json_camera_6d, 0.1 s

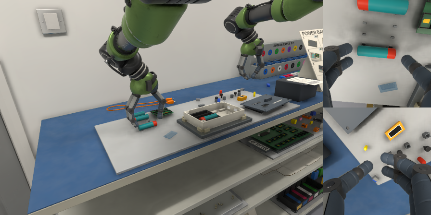R 380 -139 849, 7 93 36, -100 8 1, 12, tips 0 -15 145, 12 14 146, -12 14 146. L -47 35 651, 6 93 35, 88 -21 43, 74, tips 0 46 145, 12 -45 146, -12 -45 147. Base. Camera 308, -7 -93 -36
{"right": {"position": [0.380, -0.139, 0.849], "rotation": [0.019, 0.360, -0.933, -0.997, 0.076, 0.009], "gripper": 0.012, "thumb": [0.000, -0.015, 0.145], "index": [0.012, 0.014, 0.146], "middle": [-0.012, 0.014, 0.146]}, "left": {"position": [-0.047, 0.035, 0.651], "rotation": [-0.475, -0.284, 0.833, 0.878, -0.215, 0.428], "gripper": 0.074, "thumb": [0.000, 0.046, 0.145], "index": [0.012, -0.045, 0.146], "middle": [-0.012, -0.045, 0.147]}, "base": [0.000, 0.000, 0.000]}

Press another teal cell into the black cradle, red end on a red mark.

{"right": {"position": [0.380, -0.139, 0.849], "rotation": [0.019, 0.359, -0.933, -0.997, 0.075, 0.009], "gripper": 0.012, "thumb": [0.000, -0.016, 0.146], "index": [0.012, 0.014, 0.146], "middle": [-0.012, 0.014, 0.146]}, "left": {"position": [-0.046, 0.049, 0.656], "rotation": [-0.475, -0.285, 0.833, 0.878, -0.215, 0.427], "gripper": 0.074, "thumb": [0.000, 0.047, 0.145], "index": [0.012, -0.045, 0.146], "middle": [-0.012, -0.045, 0.147]}, "base": [0.000, 0.000, 0.000]}
